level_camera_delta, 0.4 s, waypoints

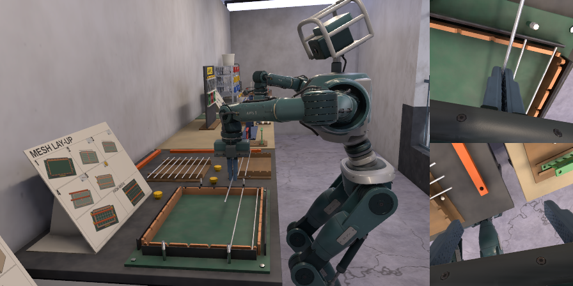R 223 275 1732, 1 100 0, 35 -1 94, 110. L 43 357 1070, 0 100 1, 99 1 -16, 3. Base. Camera 436, -1 22 98, 100 5 0

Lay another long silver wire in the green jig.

R500500500 L455501354499500500497
